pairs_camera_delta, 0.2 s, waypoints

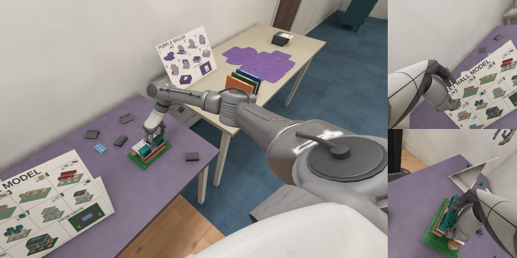R -174 46 877, -1 65 76, -66 57 -50, 41, tips 14 22 134, 26 79 135, 7 79 135, -11 47 60. L -579 189 412, 0 66 75, 54 63 -55, 42, tips 14 -21 134, 26 -80 136, 7 -80 135, -11 -44 71. Base. Camera 778, 0 -66 -75

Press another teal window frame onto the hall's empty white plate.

R: position x=+2 y=+8 z=+9 rotation rx=-0.3 ry=-0.1 rz=-0.9 grip=-15 thumb thumb_x=+3 thumb_y=+37 thumb_z=-12 index index_x=-2 index_y=-19 index_z=-5 middle middle_x=-1 middle_y=-17 middle_z=-6 ring ring_x=+0 ring_y=+0 ring_z=+0 | L: position x=+0 y=-1 z=+1 rotation rx=-0.4 ry=-0.3 rz=-0.6 thumb thumb_x=+0 thumb_y=+1 thumb_z=+0 index index_x=+1 index_y=+0 index_z=+0 middle middle_x=+0 middle_y=+0 middle_z=+0 ring ring_x=+0 ring_y=+0 ring_z=-1 | base forward=+0 left=+0 turn_left=+0.0
